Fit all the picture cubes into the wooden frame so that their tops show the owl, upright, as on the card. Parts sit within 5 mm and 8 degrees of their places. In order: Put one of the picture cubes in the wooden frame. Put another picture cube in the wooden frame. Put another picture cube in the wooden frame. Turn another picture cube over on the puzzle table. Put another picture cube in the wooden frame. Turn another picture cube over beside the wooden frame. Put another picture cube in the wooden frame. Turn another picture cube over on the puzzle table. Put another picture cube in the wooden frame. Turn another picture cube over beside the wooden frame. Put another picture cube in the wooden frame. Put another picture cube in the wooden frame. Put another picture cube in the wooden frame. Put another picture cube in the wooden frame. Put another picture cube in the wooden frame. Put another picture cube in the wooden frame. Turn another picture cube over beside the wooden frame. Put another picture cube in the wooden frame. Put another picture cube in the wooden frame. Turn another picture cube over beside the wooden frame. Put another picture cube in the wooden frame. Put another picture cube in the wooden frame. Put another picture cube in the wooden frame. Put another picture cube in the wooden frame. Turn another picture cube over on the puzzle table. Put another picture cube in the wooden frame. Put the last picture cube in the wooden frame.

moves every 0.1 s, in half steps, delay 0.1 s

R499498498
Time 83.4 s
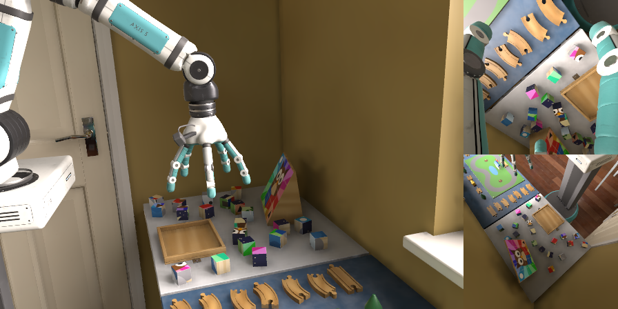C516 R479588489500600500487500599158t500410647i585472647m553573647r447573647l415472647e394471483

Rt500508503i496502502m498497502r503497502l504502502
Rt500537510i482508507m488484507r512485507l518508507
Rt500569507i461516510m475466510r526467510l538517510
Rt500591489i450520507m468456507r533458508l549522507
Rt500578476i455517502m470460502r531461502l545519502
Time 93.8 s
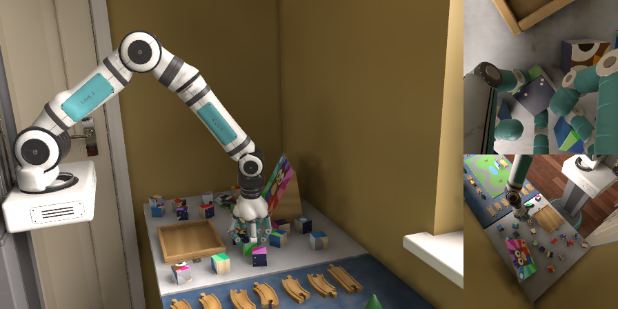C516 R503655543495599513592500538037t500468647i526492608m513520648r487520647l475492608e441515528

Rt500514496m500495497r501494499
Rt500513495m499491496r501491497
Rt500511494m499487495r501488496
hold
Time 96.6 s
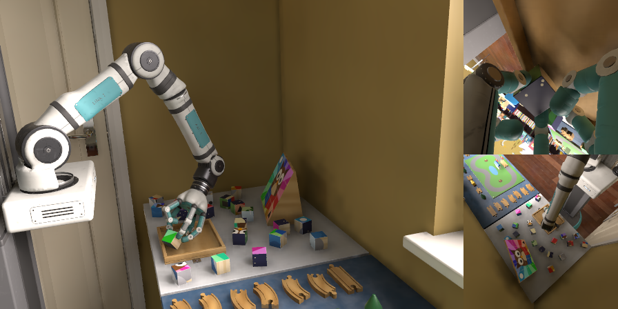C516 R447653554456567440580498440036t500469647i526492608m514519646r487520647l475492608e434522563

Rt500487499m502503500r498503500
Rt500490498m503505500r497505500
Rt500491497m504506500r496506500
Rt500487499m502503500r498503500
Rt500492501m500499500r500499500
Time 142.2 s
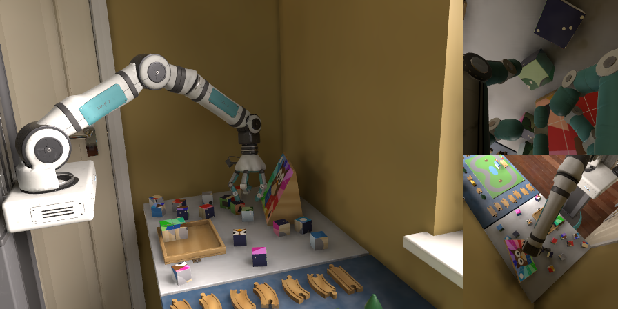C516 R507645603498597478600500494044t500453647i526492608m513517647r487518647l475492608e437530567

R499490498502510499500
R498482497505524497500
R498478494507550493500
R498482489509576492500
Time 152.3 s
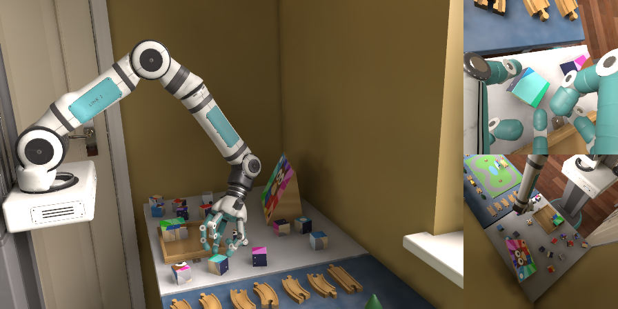C516 R479649521466581452438519576051t500453646i526492608m515522647r484521646l475492608e441517537

R500488493509572441500
R500488493513576446500
R498488494516578451500
R498486494519580456500
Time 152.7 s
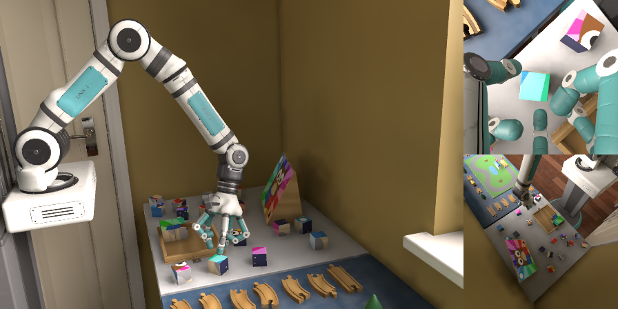C516 R480647521481595475498525597051t500453646i526492608m515522647r484521646l475492608e432505528

R499488491522578461500
R499490491524574467500
R500490493521556477500
R499490496513536487500
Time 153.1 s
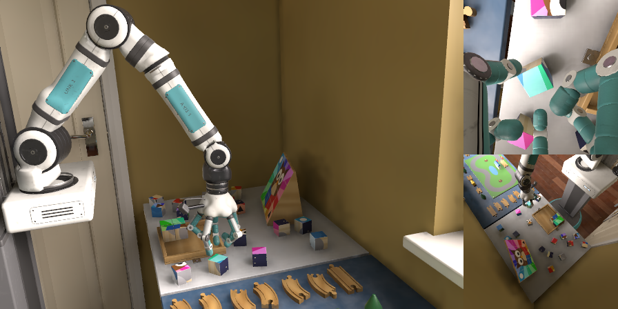C516 R480645520498600497550504586051t500453646i526492608m515522647r484521646l475492608e424499521

R501494497507518496500
hold
hold
hold
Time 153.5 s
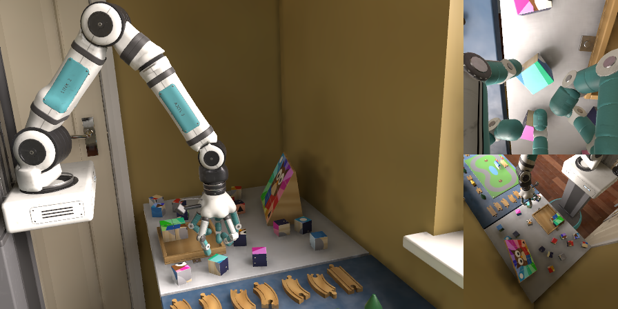C516 R481645520499600500557500582051t500453646i526492608m515522647r484521646l475492608e423498520

R497498499
hold
R497498502
hold
R497498499
hold
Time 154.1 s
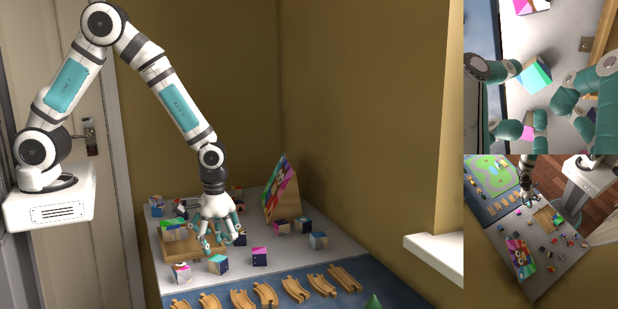C516 R480645520499600500557500582051t500453646i526492608m515522647r484521646l475492608e423498521

hold
R502508499
R503520501502498499500
R503532501
R502538499
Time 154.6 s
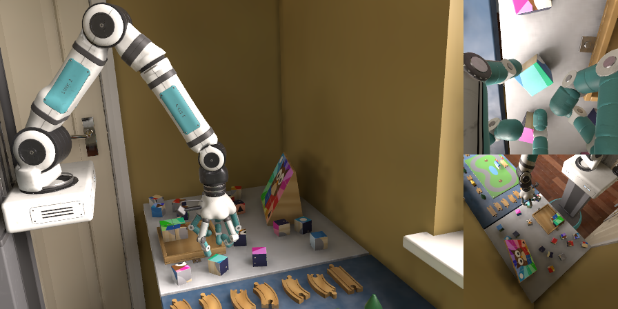C516 R481648520500600501556500583051t500453646i526492608m515522647r484521646l475492608e426500520

R501536497499500498500
R498526497
R497512499
hold
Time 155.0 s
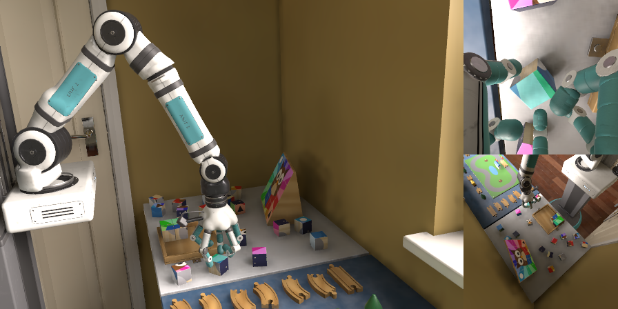C516 R481655520500600500556500583051t500453646i526492608m515522647r484521646l475492608e430504520

hold
R499498498
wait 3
R501498497
hold
hold
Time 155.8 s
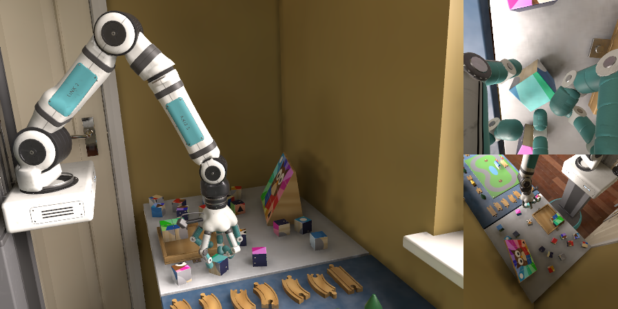C516 R481655520500600500556500583051t500453646i526492608m515522647r484521646l475492608e430504520

hold
Rt500513501m498496500r503497500
hold
Rt500513500
Rt500508499
